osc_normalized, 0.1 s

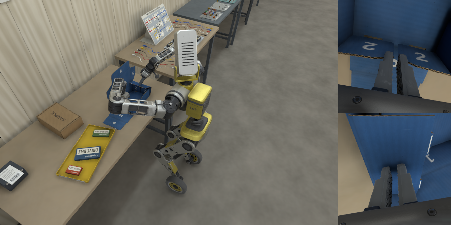R 445 -79 110, 37 38 -85, -20 93 32, 10. L 443 167 75, 1 -1 -100, -100 -4 -1, 8. Base. Camera -373 1042 1199, 31 -62 -72, -88 -47 3

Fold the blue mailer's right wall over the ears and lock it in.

[0.003, -0.013, -0.008, -0.003, -0.005, 0.003, 0.09, 0.000, 0.000, 0.000, 0.000, 0.000, 0.000, 0.78, 0.000, 0.000, 0.000]
